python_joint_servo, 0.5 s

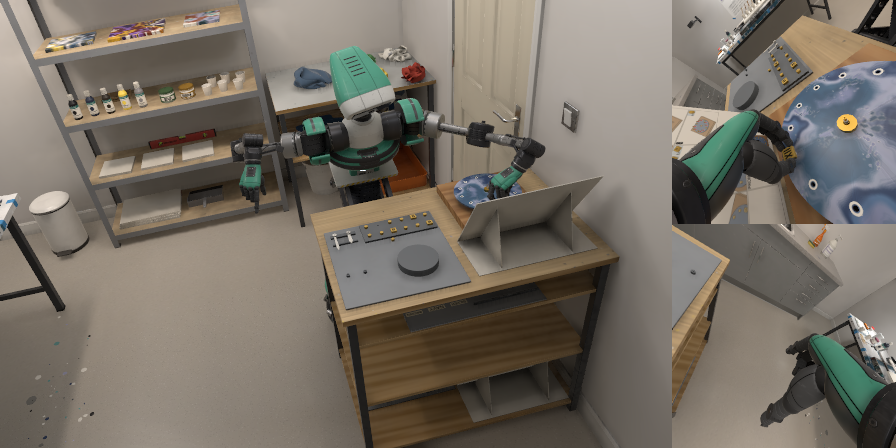R joints 118 106 -71 121 83 -90 32, 400 -475 177, -1 0 -100, 94 -35 0, 70, tips 15 -12 123, 16 102 125, 6 44 74, -10 40 66, -22 39 60. L joints 96 49 -57 51 106 -106 -81, 588 371 88, -1 1 -100, -3 100 1, 16, tips 15 -30 124, 24 -61 126, 6 -61 125, -10 -43 56, -22 -42 51. Torso joints 157. Base. Camera 2097 -416 1246, -80 10 -59, 21 97 -12
right.servo_j([2.061, 1.856, -1.232, 2.105, 1.447, -1.567, 0.554])
right.gripper.move(0.070)
right.move_thumb(0.015, -0.012, 0.123)
right.move_index(0.016, 0.102, 0.125)
right.move_middle(0.006, 0.044, 0.074)
right.move_ring(-0.010, 0.040, 0.066)
right.move_little(-0.022, 0.039, 0.060)
left.servo_j([1.683, 0.863, -0.990, 0.883, 1.854, -1.843, -1.407])
left.gripper.move(0.016)
left.move_thumb(0.015, -0.030, 0.124)
left.move_index(0.024, -0.061, 0.126)
left.move_middle(0.006, -0.061, 0.125)
left.move_ring(-0.010, -0.043, 0.056)
left.move_little(-0.022, -0.042, 0.051)
torso.move(0.157)
base.move(0.000, 0.000, 0.000)

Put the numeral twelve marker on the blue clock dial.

right.move_thumb(0.016, -0.012, 0.123)
right.move_index(0.015, 0.105, 0.124)
right.move_little(-0.021, 0.039, 0.060)
left.servo_j([1.653, 0.873, -0.984, 0.904, 1.857, -1.820, -1.408])
left.gripper.move(0.002)
left.move_thumb(0.016, -0.042, 0.120)
left.move_index(0.023, -0.053, 0.123)
left.move_middle(0.005, -0.056, 0.123)
left.move_ring(-0.011, -0.042, 0.056)
left.move_little(-0.021, -0.042, 0.051)
